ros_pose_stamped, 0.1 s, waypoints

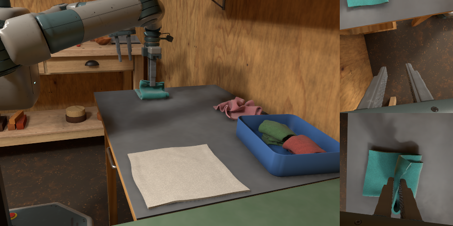R 577 202 864, 0 -2 -100, 3 -100 2, 13. L 494 445 932, 10 0 -99, -99 -4 -10, 40. Base. Camera 275 -1039 1203, 28 89 -35, 96 -29 3
right_pose: {position: {x: 0.5765, y: 0.2025, z: 0.8644}, orientation: {x: 1.000, y: 0.016, z: 0.000, w: 0.008}}
right_gripper: {position: 0.0130}
left_pose: {position: {x: 0.4942, y: 0.4448, z: 0.9325}, orientation: {x: -0.720, y: 0.692, z: -0.035, w: 0.037}}
left_gripper: {position: 0.0403}
base: {forward: 0.0000, left: 0.0000, turn_left: 0.000}

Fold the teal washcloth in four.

right_pose: {position: {x: 0.5753, y: 0.2304, z: 0.8473}, orientation: {x: 1.000, y: 0.016, z: 0.000, w: 0.010}}
right_gripper: {position: 0.0124}
left_pose: {position: {x: 0.4940, y: 0.4443, z: 0.9325}, orientation: {x: -0.720, y: 0.692, z: -0.032, w: 0.035}}
base: {forward: 0.0001, left: -0.0001, turn_left: 0.000}
